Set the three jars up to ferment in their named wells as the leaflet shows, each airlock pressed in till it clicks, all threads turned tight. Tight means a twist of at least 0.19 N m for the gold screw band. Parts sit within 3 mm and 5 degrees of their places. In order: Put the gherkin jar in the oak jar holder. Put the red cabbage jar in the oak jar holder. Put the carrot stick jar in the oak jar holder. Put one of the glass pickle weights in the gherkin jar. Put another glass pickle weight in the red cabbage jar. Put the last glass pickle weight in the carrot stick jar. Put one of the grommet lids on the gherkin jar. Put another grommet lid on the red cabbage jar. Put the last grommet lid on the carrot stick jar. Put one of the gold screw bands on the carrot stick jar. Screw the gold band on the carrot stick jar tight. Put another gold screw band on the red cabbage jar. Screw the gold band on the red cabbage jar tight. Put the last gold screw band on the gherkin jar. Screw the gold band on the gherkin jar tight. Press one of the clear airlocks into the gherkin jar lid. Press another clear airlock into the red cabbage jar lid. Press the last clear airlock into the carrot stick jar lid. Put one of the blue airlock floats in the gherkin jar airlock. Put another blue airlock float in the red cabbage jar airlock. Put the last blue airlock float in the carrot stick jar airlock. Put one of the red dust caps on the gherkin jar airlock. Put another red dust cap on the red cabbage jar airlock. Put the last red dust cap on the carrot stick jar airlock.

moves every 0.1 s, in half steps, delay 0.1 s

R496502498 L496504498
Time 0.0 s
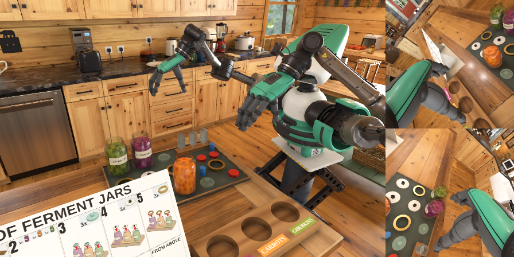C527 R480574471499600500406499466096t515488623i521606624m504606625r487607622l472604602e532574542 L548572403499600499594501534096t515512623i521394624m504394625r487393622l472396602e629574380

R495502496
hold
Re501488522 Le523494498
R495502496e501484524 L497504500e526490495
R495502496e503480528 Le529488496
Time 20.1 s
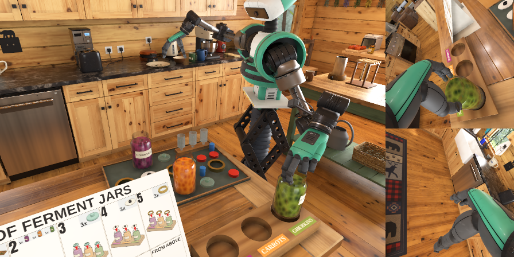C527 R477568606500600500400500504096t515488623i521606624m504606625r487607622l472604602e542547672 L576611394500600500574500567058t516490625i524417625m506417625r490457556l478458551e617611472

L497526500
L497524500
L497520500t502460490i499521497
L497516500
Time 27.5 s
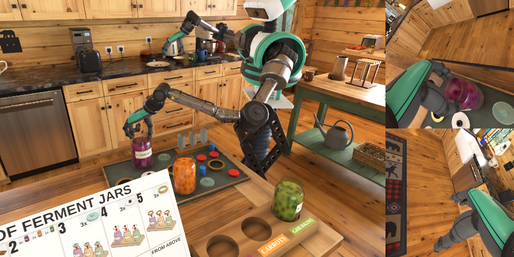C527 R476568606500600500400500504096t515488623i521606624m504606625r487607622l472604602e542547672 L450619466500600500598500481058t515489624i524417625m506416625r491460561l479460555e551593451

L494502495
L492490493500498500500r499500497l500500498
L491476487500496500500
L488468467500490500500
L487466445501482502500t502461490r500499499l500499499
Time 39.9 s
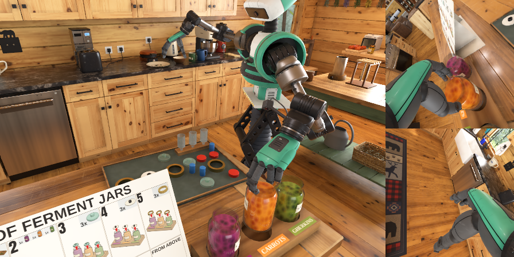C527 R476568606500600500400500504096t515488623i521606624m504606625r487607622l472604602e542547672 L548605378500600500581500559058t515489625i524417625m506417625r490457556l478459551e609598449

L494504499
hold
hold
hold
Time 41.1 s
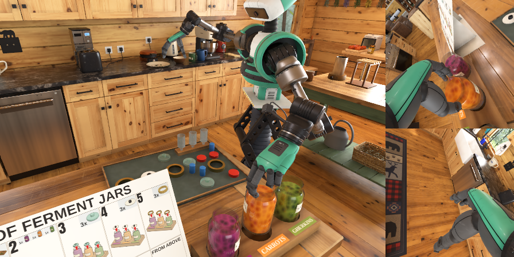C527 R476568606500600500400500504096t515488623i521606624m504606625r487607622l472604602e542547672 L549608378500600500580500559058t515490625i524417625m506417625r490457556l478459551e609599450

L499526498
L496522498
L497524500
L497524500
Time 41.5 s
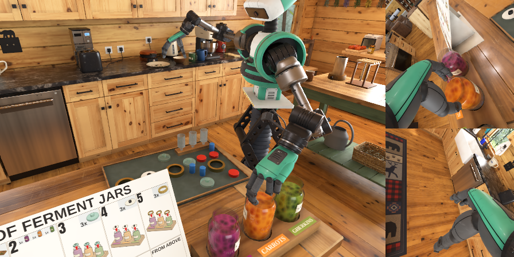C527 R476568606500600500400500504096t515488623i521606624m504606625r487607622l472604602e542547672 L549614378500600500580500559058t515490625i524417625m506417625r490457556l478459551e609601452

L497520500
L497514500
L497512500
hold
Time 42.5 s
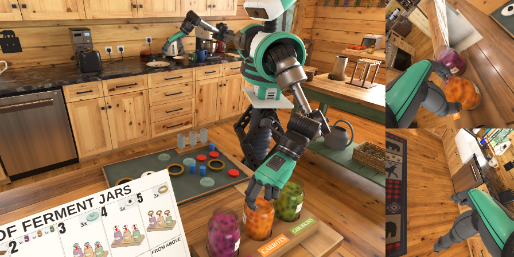C527 R476568606500600500400500504096t515488623i521606624m504606625r487607622l472604602e542547672 L549619378500600500580500559059t515490624i524416625m506416625r490457556l478459551e609602454

Lt500501500i500498500m500498500
Lt500501500i500498500m500498500
Lt500502500i500498500m500498500
Lt500508499i500492500m500492500r500500503l500501503
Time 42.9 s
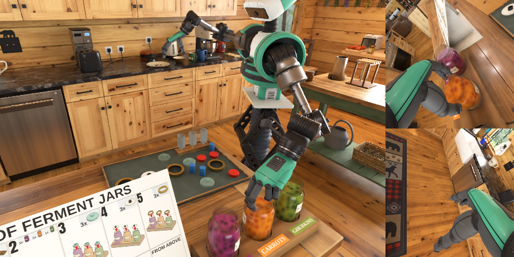C527 R476568606500600500400500504096t515488623i521606624m504606625r487607622l472604602e542547672 L549619378500600500580500559064t515493624i524413625m506413625r490457556l478459551e609602454

L496500498t500506500i500493500m500493500r500501504
L496488498t500503500i500497500m500497500r500503504l501502506
L496472498i500502500m500502500r500502505
L496460498t500499500r500501505l500500503
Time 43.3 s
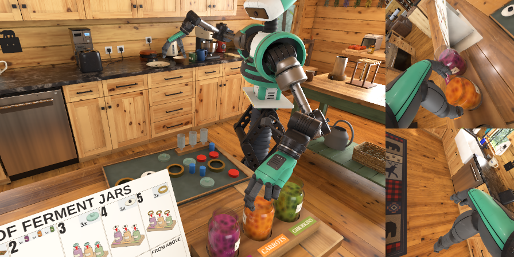C527 R476568606500600500400500504096t515488623i521606624m504606625r487607622l472604602e542547672 L549617378500600500580500559076t515499624i524407625m506407625r490460561l478461556e609602454

L496458498t500499500r500499503l500500502
L495474496r500500502
L496492495r500500502l501500501
Ll501500501
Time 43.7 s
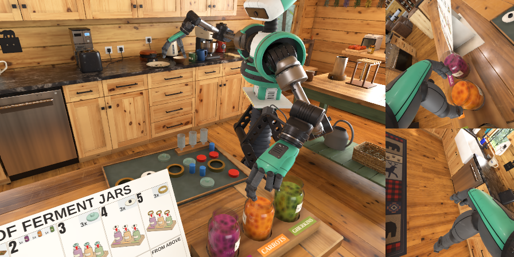C527 R476568606500600500400500504096t515488623i521606624m504606625r487607622l472604602e542547672 L549609378500600500580500559074t515498624i524409625m506409625r490460565l478461559e609600451

hold
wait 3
L496506495
hold
hold
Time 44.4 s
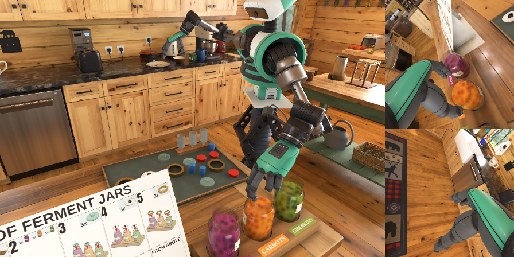C527 R476568606500600500400500504096t515488623i521606624m504606625r487607622l472604602e542547672 L549610378500600500580500559074t515498624i524409625m506409625r490460566l479461559e609600451

hold
Li499499500m500501500
Lt500503500i498496500m499512498
Lt500508500i495490500m498531484
Lt500512499i493489499m499543461
Lt500511499i494491498m501530456
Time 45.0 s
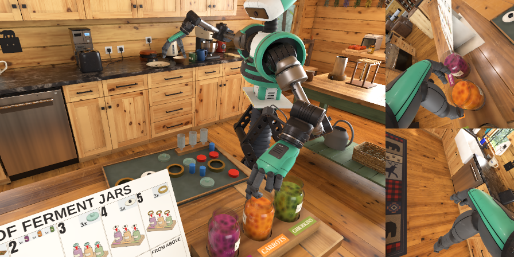C527 R476568606500600500400500504096t515488623i521606624m504606625r487607622l472604602e542547672 L549610378500600500580500559071t515504624i520400626m505435614r490460566l479461559e609600451

Lm501513470
hold
Lm500501496
hold
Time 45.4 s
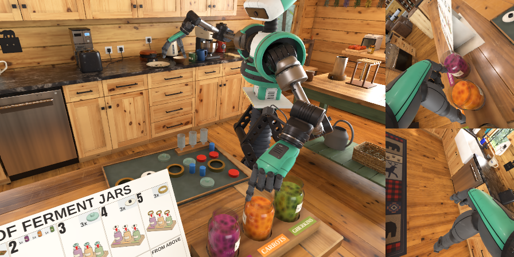C527 R476568606500600500400500504096t515488623i521606624m504606625r487607622l472604602e542547672 L549610378500600500580500559072t515512623i515394624m506457575r490460566l479461559e609600451

L490508503500504500500t500489502i499505502
L478510514500508500500t500484502i499511502
L461514528500514500500t500485501i500511501
L448520541500520500500t500490500i500512500
L439526555502526499500t500491500i500510500
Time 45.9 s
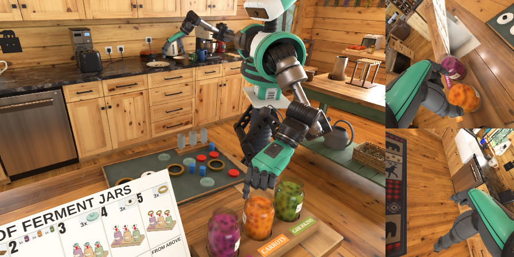C527 R477568606500600500400500504096t515488623i521606624m504606625r487607622l472604602e542547672 L545611381500600500584500555052t515497625i515405626m506457574r490460566l479461559e608600451

L432530567503530500500t500488500i500512500
L431534575501534502500t500489500i500511500
L435536580501534502500t500491500i500511500e515516527
L442538583501536502500t500492500i500510500
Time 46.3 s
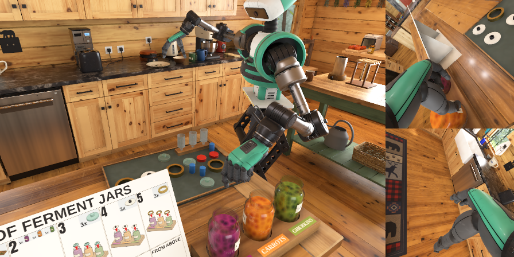C527 R476568606500600500400500504096t515488623i521606624m504606625r487607622l472604602e542547672 L531617397500600500594500533029t515483625i515421626m506457574r490460566l479461559e607604454

L448540585503536500500t501494499i501509499m500500499r500500499
L453542589503536500500t500500499i500502500m500499500r499500500
L459544590501536502500t500498499i500503499r499500500
L466550589501536502500t501486497i502514497m500500499r500500498l500500499
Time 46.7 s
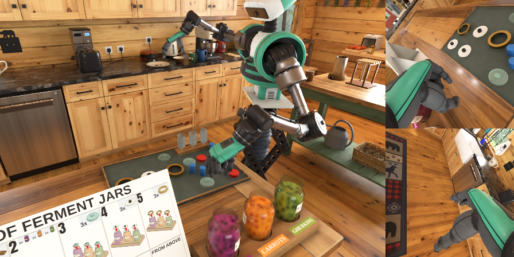C527 R477568606500600500400500504096t515488623i521606624m504606625r487607622l472604602e542547672 L522623413501600500599499512019t515477624i515429625m506457573r490460566l479461559e607605456

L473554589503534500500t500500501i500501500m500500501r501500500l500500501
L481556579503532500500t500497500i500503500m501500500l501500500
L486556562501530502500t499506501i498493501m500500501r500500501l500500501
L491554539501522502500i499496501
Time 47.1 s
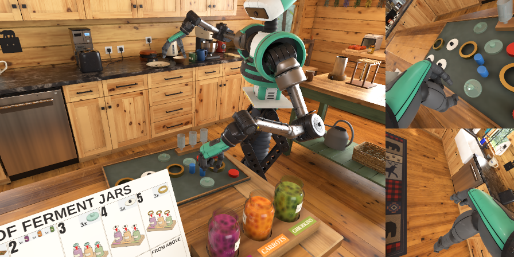C527 R476568606500600500400500504096t515488623i521606624m504606625r487607622l472604602e542547672 L517634433500600500599500484012t515472624i516435625m506456574r490460566l479461560e609609462

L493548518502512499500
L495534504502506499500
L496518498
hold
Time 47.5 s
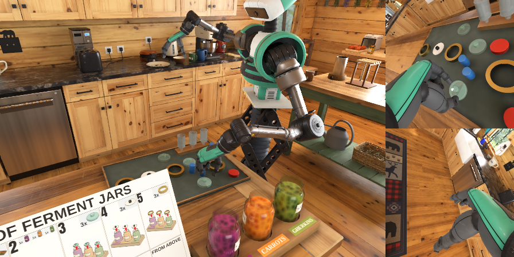C527 R476568606500600500400500504096t515488623i521606624m504606625r487607622l472604602e542547672 L516642437501600500597499476018t515476624i515430626m506457574r490460566l478461560e609609463

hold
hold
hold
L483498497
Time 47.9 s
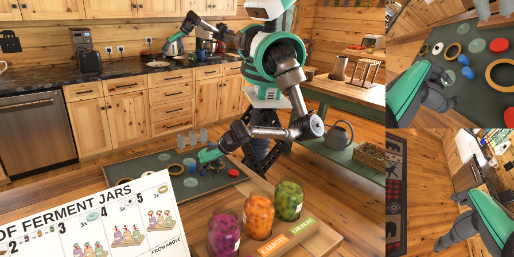C527 R477568606500600500400500504096t515488623i521606624m504606625r487607622l472604602e542547672 L516642437500600500597500476018t515476624i515430626m506457574r490460566l478461560e609610463

L469490495
L451482494
L439480495
L436494497
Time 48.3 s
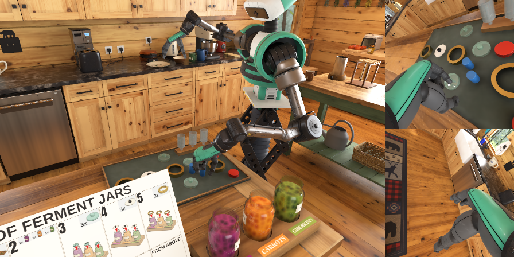C527 R477568606500600500400500504096t515488623i521606624m504606625r487607622l472604602e542547672 L510639436500600500597500476018t515476624i515430626m506457574r490460566l478461560e602609458

L443512497
L465526496
L485530496
L496522498
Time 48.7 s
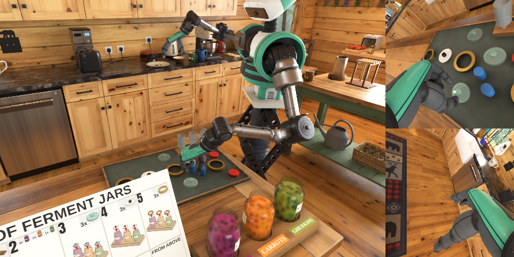C527 R476568606500600500400500504096t515488623i521606624m504606625r487607622l472604602e542547672 L501641436501600500597499476018t515476624i515430626m506457574r490460566l478461560e596609457

L497512500
hold
hold
hold
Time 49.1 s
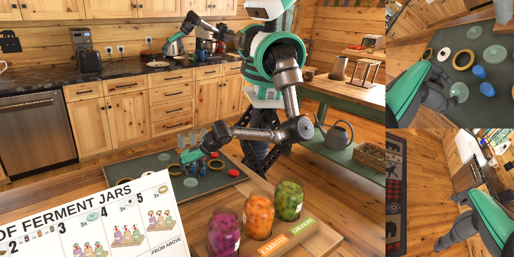C527 R477568606500600500400500504096t515488623i521606624m504606625r487607622l472604602e542547672 L501642436500600500597500476018t515476624i515430626m506457574r490460566l478461560e596609457

hold
L495520496t500496501i500506500
L495534496
L495536496t500495500i500506500
L496528498t500494500i500506500
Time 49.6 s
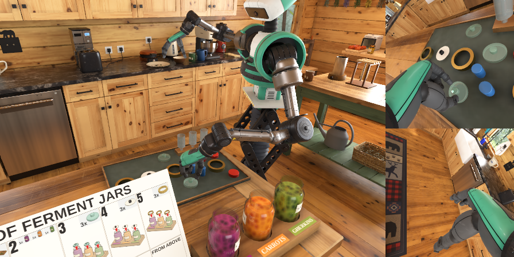C527 R477568606500600500400500504096t515488623i521606624m504606625r487607622l472604602e542547672 L501645436500600500597500476013t515473625i515434626m506457574r490460566l478461560e596610458

L496518498t500494500i500506500
Lt500495500
Lt501496499i501504499
Lt501491497i502509497m500500498r500500498l501500498
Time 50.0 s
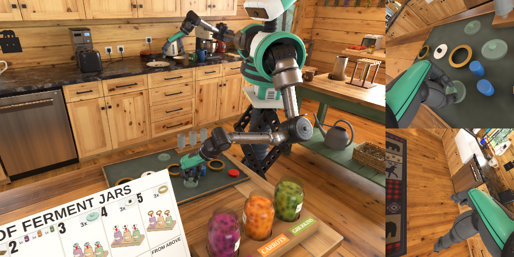C527 R477568606500600500400500504096t515488623i521606624m504606625r487607622l472604602e542547672 L501648436500600500597500476006t515469625i515439626m506457574r490460566l478461560e596610458

Lt501486495i502515494m500500497r500500497l501500497
Lt501485495i502516494m500500497r500500497
Li502515495m500500497r500500497l501500497
L496504498i502514495m500500497r500500497
L498490497500498500500m500500497r500500497l500500498
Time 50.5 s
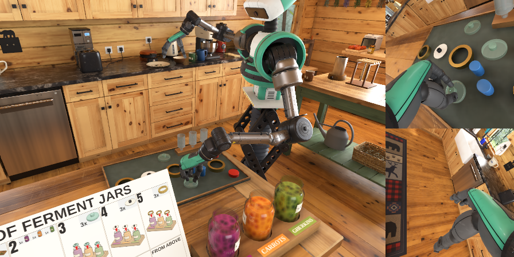C527 R476568606500600500400500504096t515488623i521606624m504606625r487607622l472604602e542547672 L501648436500600500597500476004t515468624i516441625m506456570r490460561l479461556e596610459

L499470496500496500500m500500497r500500497l500500498
L511448487500490500500t501488496i502512496m500500497l500500498
L527436480500484500500t501492498i501508498m500500497r500499497l500499498
L548432470502478499500t501491497i502509497m500500497l500499498
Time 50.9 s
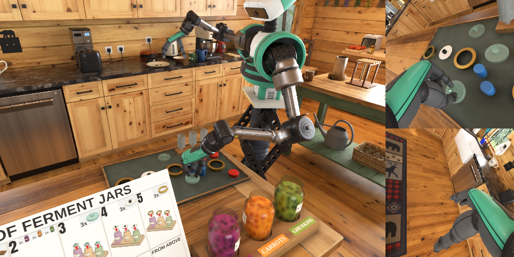C527 R476568606500600500400500504096t515488623i521606624m504606625r487607622l472604602e542547672 L503640434500600500598500481005t515468624i516441626m506456567r490460559l479461553e597609458

L563432461502476499500t501489497i502511496m500500497
L573438454502474499500t501488496i502513495m500499498r499499499l500499499
L576444452500474500500t502486495i502514495
L579450449500474500500t502485495m500499499r500498499l500499499
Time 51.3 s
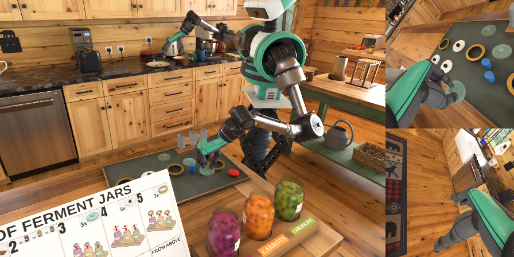C527 R477568606500600500400500504096t515488623i521606624m504606625r487607622l472604602e542547672 L517626427500600500600500499005t515468624i516441625m506455563r490459557l478459552e606607458

L582454450500474497500
L585458447500474497500
L585462447500476497500
L587466446502476499500
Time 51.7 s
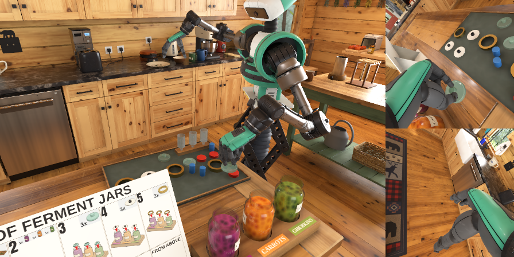C527 R476568606500600500400500504096t515488623i521606624m504606625r487607622l472604602e542547672 L537615416500600500598500519005t515468624i516441625m506455563r490457556l478458551e616606462

L587466446502474499500
L589468445502474499500
L591472445500474497500
L591476445499474498500
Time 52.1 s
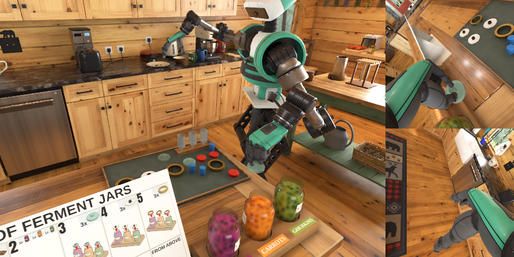C527 R476568606500600500400500504096t515488623i521606624m504606625r487607622l472604602e542547672 L553608406499600501594500534005t515468624i516441625m506455563r490457556l478458551e620604464

L589482445499474498500
L579492452502478499500
L565504460502482499500
L537520473499488498500
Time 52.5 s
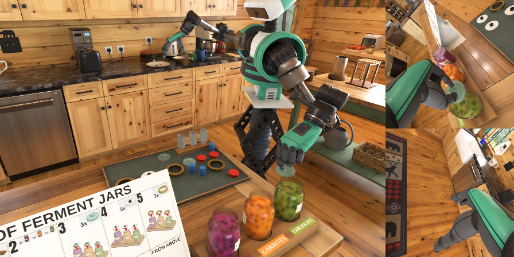C527 R477568606500600500400500504096t515488623i521606624m504606625r487607622l472604602e542547672 L571605397500600501587500550005t515468624i516441625m506455563r490457556l478458551e624603466

L512530486
L499526496
hold
hold
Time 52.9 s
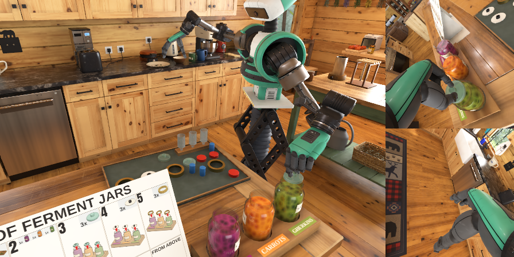C527 R476568606500600500400500504096t515488623i521606624m504606625r487607622l472604602e542547672 L575609395500600500585500553005t515468624i516441625m506455563r490457556l478458551e625603468

hold
L496510498
L496520498
L496528498
L496532498
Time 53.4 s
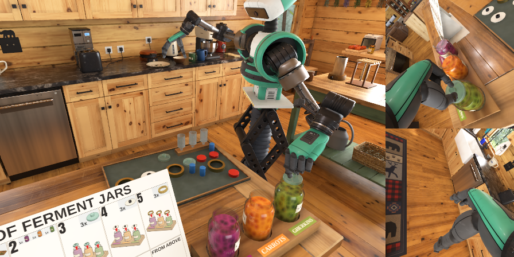C527 R477568606500600500400500504096t515488623i521606624m504606625r487607622l472604602e542547672 L575610395500600500585500553005t515468624i516441625m506455563r490457556l478458551e625604469

L496534498
L497532500
L499526498
L498518497
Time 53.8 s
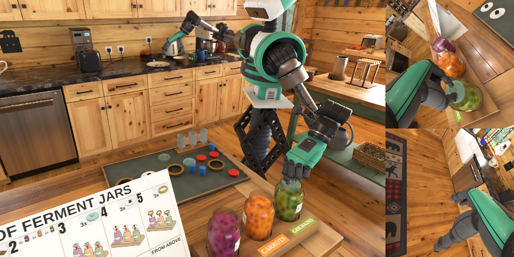C527 R476568606500600500400500504096t515488623i521606624m504606625r487607622l472604602e542547672 L575617395500600500585500553005t515468624i516441625m506455563r490457556l478458551e625606472

L498512497
hold
hold
Lt501493498i501507498
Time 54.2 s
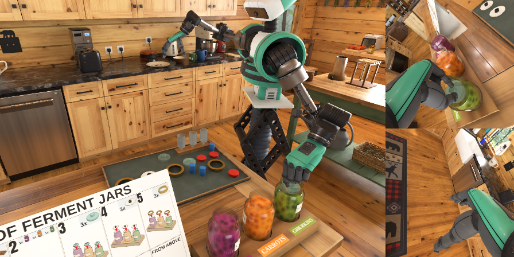C527 R476568606500600500400500504096t515488623i521606624m504606625r487607622l472604602e542547672 L575618395500600500585500553005t515468624i516441625m506455563r490457556l478458551e624606473

L498504497t500501500i500501500
Li500499500
L498502497t500501500i500498500
L496498498t500501500i500498500
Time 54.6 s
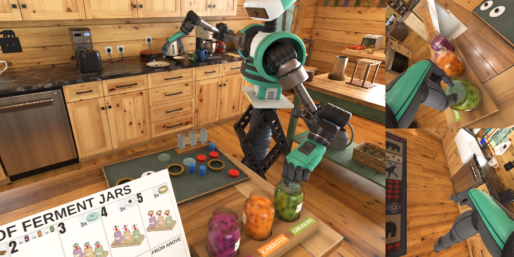C527 R476568606500600500400500504096t515488623i521606624m504606625r487607622l472604602e542547672 L575618395500600500585500553008t515470624i516440626m506455563r490457556l478458551e624606473

L496492498t500502500i500497500
L496486498t500507500i499492500m500502503r500500503l500501503
L496482495t500505500m500501504r500501504
L495472496500502500500m500501507r500502507l501502506
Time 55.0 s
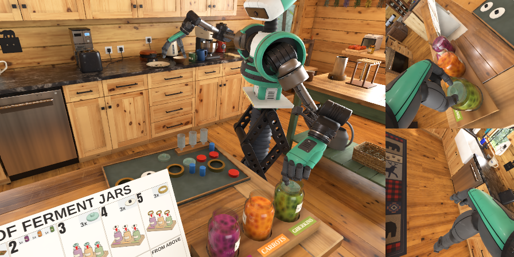C527 R476568606500600500400500504096t515488623i521606624m504606625r487607622l472604602e542547672 L575615395500600500585500553015t515474624i516433626m506456564r490458558l478459552e625606472

L487464499503504500500t500501500m500500505
L462456508503512500500r499500503l500500503
L435454516500518500500m500500502r500500502l500500502
L412456525500524500500m500500502r500500502l500500502
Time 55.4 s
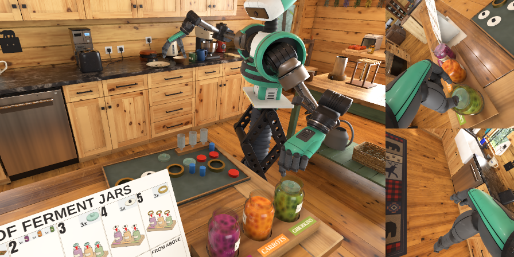C527 R477568606500600500400500504096t515488623i521606624m504606625r487607622l472604602e542547672 L570607396500600500588500548018t515476624i515430626m506456570r490459564l478460558e624603467

L400462533502528499500m500500502
L395470540500528500500m500500502r500500501
L396480547501528502500m500500502
L396490554501528502500m500500502
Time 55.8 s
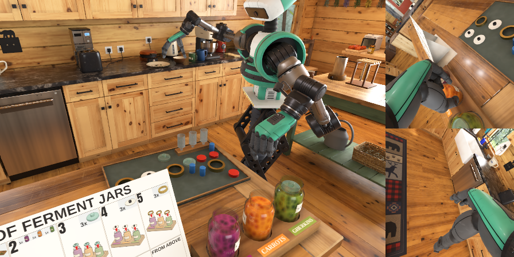C527 R476568606500600500400500504096t515488623i521606624m504606625r487607622l472604602e542547672 L548598405501600500596499528018t515476624i515430626m506457573r490459566l478461559e617599455

L399498559501528502500
L404510565501528502500
L408520570501528502500
L414530575501528502500
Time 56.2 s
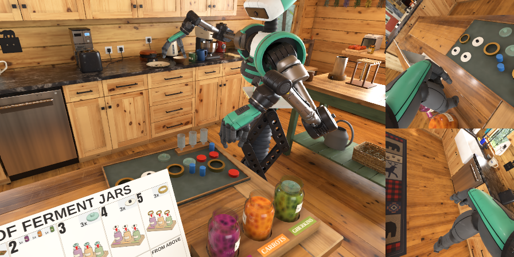C527 R476568606500600500400500504096t515488623i521606624m504606625r487607622l472604602e542547672 L531598417501600500599499511018t515476624i515430626m506457574r490459566l478461559e612598450

L421540578501528502500
L429548579502530503500
L435554580502530503500
L440562581502528503500
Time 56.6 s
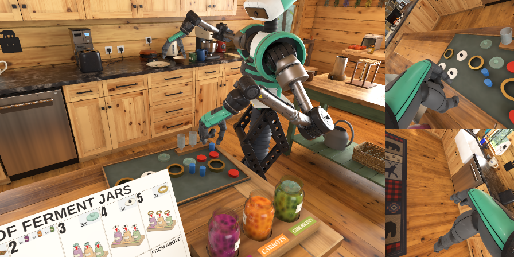C527 R476568606500600500400500504096t515488623i521606624m504606625r487607622l472604602e542547672 L516606434501600500599499490018t515476624i515430626m506457574r490459566l478461559e607598448

L444568583501528502500
L450572581501528502500
L455576580504528502500
L459580580504528502500
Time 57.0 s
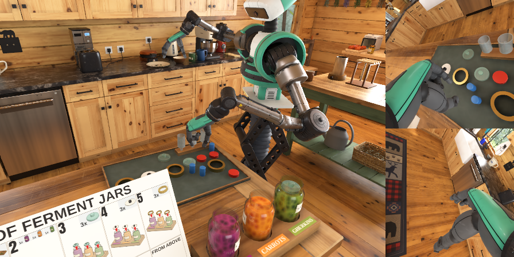C527 R476568606500600500400500504096t515488623i521606624m504606625r487607622l472604602e542547672 L506620451501600499596499470018t515476624i515430626m506457574r490459566l478461559e603599448

L465582578502528503500
L471576568502526503500
L477570557502522503500
L483560535501514502500
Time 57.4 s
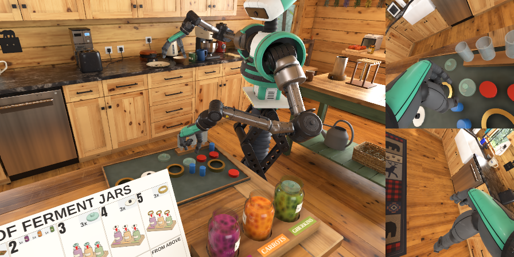C527 R476568606500600500400500504096t515488623i521606624m504606625r487607622l472604602e542547672 L500635466501600500588499453018t515476624i515430626m506457574r490459566l478461559e599602449

L489548515501506502500
L495528504
hold
hold
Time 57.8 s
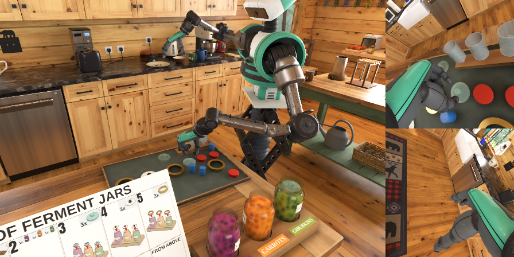C527 R476568606500600500400500504096t515488623i521606624m504606625r487607622l472604602e542547672 L499642469500600500586500449018t515476624i515430626m506457574r490459566l478461559e597604451

hold
hold
hold
L494506499
hold
L496504501
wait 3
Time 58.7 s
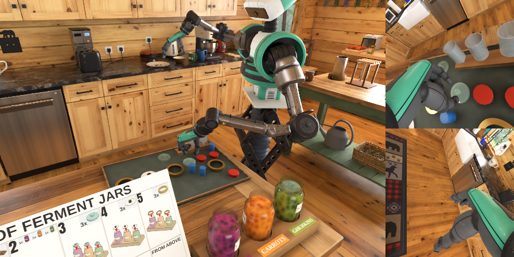C527 R476568606500600500400500504096t515488623i521606624m504606625r487607622l472604602e542547672 L499642470500600500586500449018t515476624i515430626m506457574r490459566l478461559e598605452

L496520498t500495500i500506500
L496536498
L496538498t500495500i500506500
L496530498t500496500i500507500
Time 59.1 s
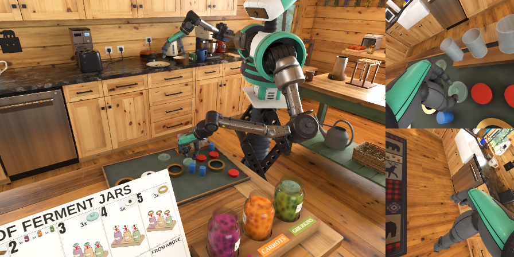C527 R476568606500600500400500504096t515488623i521606624m504606625r487607622l472604602e542547672 L499646470500600500586500449011t515472624i515435626m506457574r490459566l478461559e598605452

L496520498t500496500i500506500
Lt500496500i500503499
Lt500498499i501505498
Lt501492498i502510497m500500498r500500499l501500499
L496508498t501487496i502515495m500500497r500500497l501500497
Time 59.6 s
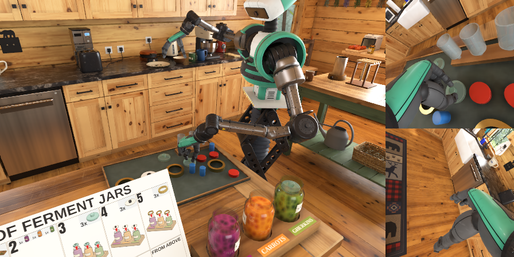C527 R477568606500600500400500504096t515488623i521606624m504606625r487607622l472604602e542547672 L499648470500600500586500449006t515469624i516440625m506456574r490459566l478461559e598606453

Lt501486496i502515495m500500497
Lm500500497r500500497l501500497
L496504498m500500497r500500497
L496488498500498500500m500500497l500500498
